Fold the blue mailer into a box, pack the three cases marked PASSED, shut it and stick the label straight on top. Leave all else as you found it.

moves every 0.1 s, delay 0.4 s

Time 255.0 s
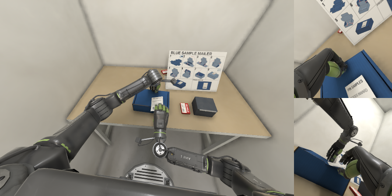C549 R519623331506548588503412547018t515530624i521562625m504562625r488563622l472565609e589620252 L518624373500600500485500401000t512458623i521454624m504451624r487449622l472447609e450590309 E507549

R502506513498500500500t500503499
R500500508
Rm500505502
Rm500507502
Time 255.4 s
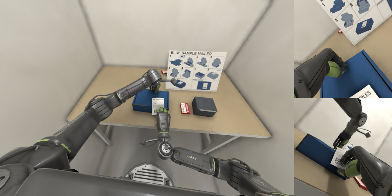C549 R522634333504564577503423564018t515529625i521562625m504562625r488562621l472565609e592619253 L518624373500600501485501401000t512458623i521454624m504451624r487449622l472447609e450590310 E507549

Rm500507503
Rm500508503 L499502498
Rm500509503 L499495496e497497502
Rm500510503 L500485492e496494503
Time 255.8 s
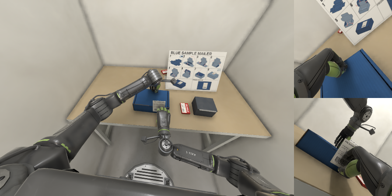C549 R523635335504564577503423564013t515532624i521562625m504558623r488563621l472565609e592619254 L518624373500600501485501401000t512458623i521454624m504451624r487449622l472447609e450590310 E507549

Rm500507502 L501471485499500499500m500504498e496492504
L501463477e496491504
L500466468497500498500e496494503
Rm500503501 L500471461496500498500e495496502
R500499500m500501501 L499479457495500498500e490491504
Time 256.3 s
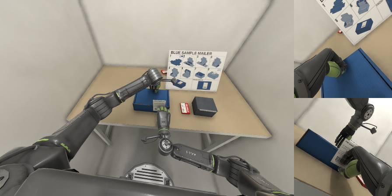C549 R523635335504564576503424564016t515532624i521562625m504564626r488563622l472565609e592618253 L518620371500600500485500401000t512458623i521454624m504451625r487449622l472447609e449588310 E507549

L499487457495500499500e487485506
Rm500499500 L499494464t504491498i499502499m501502499e491491503
L500498474497500500500t503498500i500498501m501500500e497498500
L500499485t502498500i501497501
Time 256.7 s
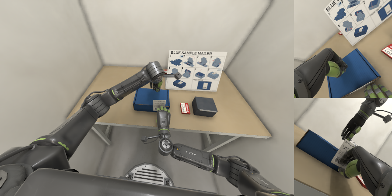C549 R523635335504564577503423564018t515532624i521562625m504566626r488563622l472565609e592618253 L519606356503600496485496401000t512458623i521454624m504451625r487449622l472447609e446585312 E507549

Rm500499499 Lt502498499
Lt501497499m499500500
Rm500499499 Lt501498499
L500499499t501497499i500496501m500501500
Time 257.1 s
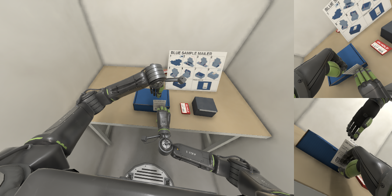C549 R523635335504564577503423564017t515532624i521562625m504564626r488563622l472565609e592618253 L519605343504600491485492401000t513459624i521452625m504450625r487449622l472447609e443583312 E507549

Rm500499500 Lt501503501i501491503m500502499r500500499
Lt501517503i501474505m502511484r502508491l502504497
Lt498536503i499456502m502512465r503517472l508514485
Lt499543500i496453498m502505456r503513455l509518465
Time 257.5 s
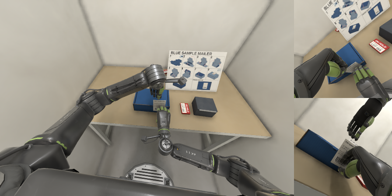C549 R523635335504564577503423564016t515532624i521562625m504563625r488563622l472565609e592618253 L519605342503600491485491402000t513459624i522452625m504450625r487449622l472447609e443583312 E507549

Lt502534497i495466495m501496466r501503458l504510459
Lt503523496i495480495l500500469
Ll499497485
Li498495498m500499498r500499498
